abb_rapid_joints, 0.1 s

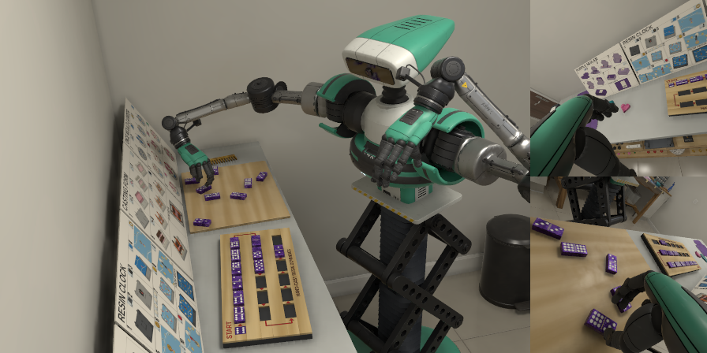R joints 92 72 -105 50 131 -102 -129, 385 -543 54, -2 3 -100, -26 97 4, 36, tips 15 21 124, 24 72 126, 7 73 126, -10 40 66, -21 39 60. L joints 115 84 -54 119 97 -107 37, 340 332 419, 3 -1 -100, -100 -1 -3, 96, tips 15 12 123, 21 -106 124, 4 -106 125, -13 -107 122, -28 -104 102. Torso joints 289. Base. Camera 1133 1118 992, -46 -76 -46, -84 54 -7
T_ROB_R: MoveAbsJ [92.3,72.2,-105.3,49.6,130.7,-102.0,-129.1], vmax, fine, tool0;
T_ROB_R: g_MoveTo 36.2;
T_ROB_R: Set_thumb [14.9,21.4,124.3];
T_ROB_R: Set_index [23.8,72.4,125.7];
T_ROB_R: Set_middle [6.7,72.7,125.7];
T_ROB_R: Set_ring [-10.0,40.2,66.2];
T_ROB_R: Set_little [-21.2,38.8,59.7];
T_ROB_L: MoveAbsJ [115.1,83.6,-54.0,119.4,97.2,-106.6,36.9], vmax, fine, tool0;
T_ROB_L: g_MoveTo 96.0;
T_ROB_L: Set_thumb [15.1,12.0,123.1];
T_ROB_L: Set_index [21.1,-105.7,124.2];
T_ROB_L: Set_middle [4.0,-106.2,125.3];
T_ROB_L: Set_ring [-12.5,-106.9,121.5];
T_ROB_L: Set_little [-28.1,-104.4,102.2];
Set_torso [288.9];
Set_base [0.0,0.0,0.0];

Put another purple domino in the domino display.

T_ROB_R: MoveAbsJ [90.9,71.4,-105.2,47.0,130.8,-101.8,-130.8], vmax, fine, tool0;
T_ROB_R: g_MoveTo 36.7;
T_ROB_R: Set_thumb [14.7,21.5,124.3];
T_ROB_R: Set_index [23.8,72.6,125.9];
T_ROB_R: Set_middle [6.6,72.8,125.7];
T_ROB_R: Set_ring [-10.0,39.9,65.4];
T_ROB_R: Set_little [-20.9,38.7,59.7];
Set_base [0.1,0.0,0.0];
